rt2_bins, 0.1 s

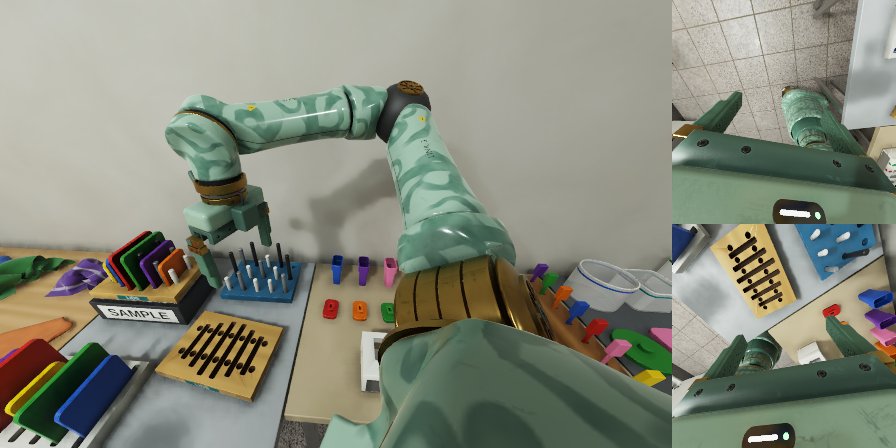R 425 -286 270, 0 0 -100, 0 -100 0, 110. L 449 300 283, -1 1 -100, 0 -100 -1, 110. Base. Head -64 32. Camera 139 -82 536, 37 -76 -53, -90 -44 0

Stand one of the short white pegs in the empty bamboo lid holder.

0 128 128 128 128 128 128 0 128 128 128 128 128 128 0 126 117 129 128 128
